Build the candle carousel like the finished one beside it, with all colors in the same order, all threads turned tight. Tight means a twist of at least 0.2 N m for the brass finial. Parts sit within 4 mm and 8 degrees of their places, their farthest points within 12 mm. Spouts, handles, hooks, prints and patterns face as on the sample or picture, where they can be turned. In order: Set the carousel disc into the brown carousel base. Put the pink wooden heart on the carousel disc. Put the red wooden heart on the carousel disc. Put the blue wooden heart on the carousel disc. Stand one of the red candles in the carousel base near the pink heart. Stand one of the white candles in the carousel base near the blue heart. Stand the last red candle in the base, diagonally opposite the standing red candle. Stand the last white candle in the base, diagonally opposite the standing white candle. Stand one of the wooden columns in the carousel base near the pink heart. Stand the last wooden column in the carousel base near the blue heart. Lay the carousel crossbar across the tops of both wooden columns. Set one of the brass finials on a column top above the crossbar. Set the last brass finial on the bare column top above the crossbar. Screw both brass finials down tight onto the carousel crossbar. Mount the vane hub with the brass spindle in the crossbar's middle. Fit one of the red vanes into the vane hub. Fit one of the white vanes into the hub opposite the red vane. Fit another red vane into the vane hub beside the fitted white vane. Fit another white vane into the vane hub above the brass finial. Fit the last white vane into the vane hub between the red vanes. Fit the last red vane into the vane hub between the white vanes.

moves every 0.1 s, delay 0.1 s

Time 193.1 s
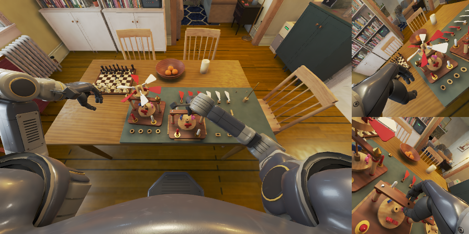C558 R522638341499600502498498600020t516527625i524562625m506561625r490542556l478542551e589615280 L418602325500600500483500402023t515473625i524434625m506434625r490460566l479461559e394608253 E500558

Rt500498500i500501500m500501500
Rt500497500i500503500m500503500
Rt500497500i500505500m500504500
Rt500496500i500508500m500508500r500499502l500499501
Rt500499500r500497503l501497503
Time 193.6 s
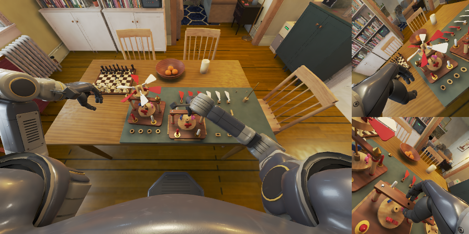C558 R522638341499600502498498600028t515523625i524566626m506565625r490542556l478542551e589615280 L418602325500600500483500402023t515473625i524434625m506434625r490460566l479461559e394608252 E500558

Rr500499506l500499504
Rt500501500r500499504l500499503
Rr500500503l501500505
Rr500500502
Rr500500502l501500504
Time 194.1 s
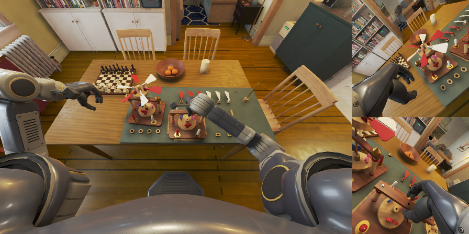C558 R522638341499600502498498600034t516522625i524571626m506570625r490540562l479539557e589615280 L418602325500600500483500402023t515473625i524434625m506434625r490460566l479461559e394608252 E500558

R501498499r500500502l500500502
R501496499r500500502
R500495499r500500502
R500494499
R500492499
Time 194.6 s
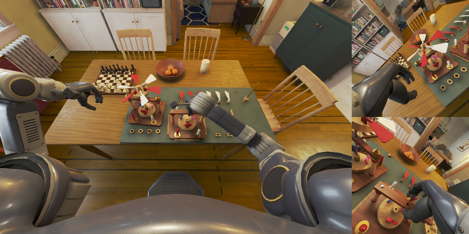C558 R522636341499600502498498600034t516522625i524571626m506570625r490540566l479539560e589615281 L418602325500600500483500402023t515473625i524434625m506434625r490460566l479461559e394608252 E500558

R501490499
R501491499
hold
hold
hold
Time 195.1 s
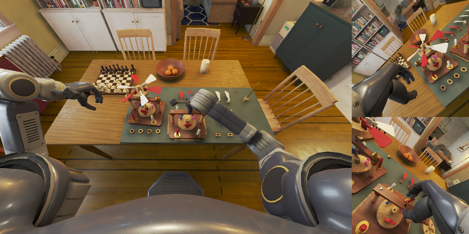C558 R522633341499600502498498600034t516522625i524571626m506570625r490540566l479539560e589614283 L418602325500600500483500402023t515473625i524434625m506434625r490460566l479461559e394608252 E500558

hold
hold
R501500499
hold
R501500499
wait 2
R507493499500497500500t499494500i500506500m500507500
R515487499500494500500
R527487498500492500500e523494487
R539491497499491500500e529496476
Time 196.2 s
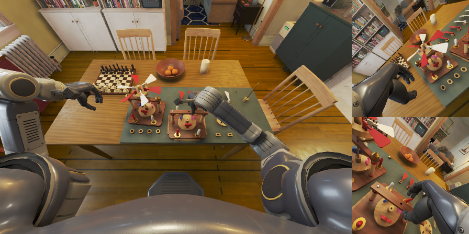C558 R526630341499600502492498600045t515517625i524576626m506577625r490540566l479539560e592613282 L418602325500600500483500402023t515473625i524434625m506434625r490460566l479461559e394608252 E500558

R547496497499491500500e529499466
R550500499500491500500e526499462
R550505503500490500500e522498463
R548510508500490500500e517497470
R544516515500491500500e512496480
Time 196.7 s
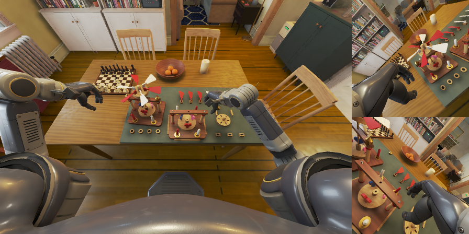C558 R551630342499600501474498597046t515516625i524577626m506577625r490540566l479539560e605612264 L418602325500600500483500402023t515473625i524434625m506434625r490460566l479461559e394608253 E500558

R540521522500491499500
R534525527500491499500
R529528530500491500500
R525530532500490500500
R522530533500490499500
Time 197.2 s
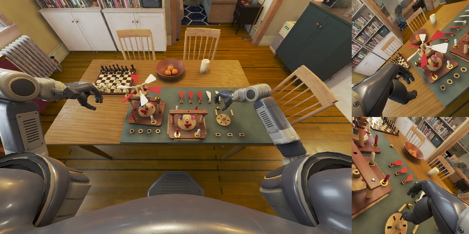C558 R570643356499600500458499591046t515516625i524577626m506577625r490540566l479539560e610609261 L418602325500600500483500402023t515473625i524434625m506434625r490460566l479461559e394608253 E500558

R519531532501491499500
R517531529501491499500
R513528522500491500500
R509525515500491500500
R505520508501491499500
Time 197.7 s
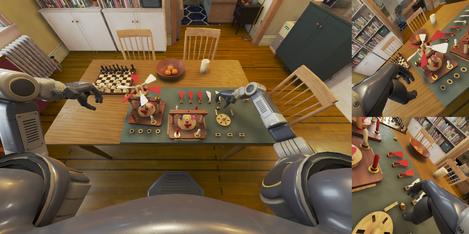C558 R580660371499600499443500582046t515516625i524577626m506577625r490540566l479539560e606606273 L418602325500600500483500402023t515473625i524434625m506434625r490460566l479461559e394608252 E500558

R502515503501493499500
R501508500
R500502499500499500500
hold
hold
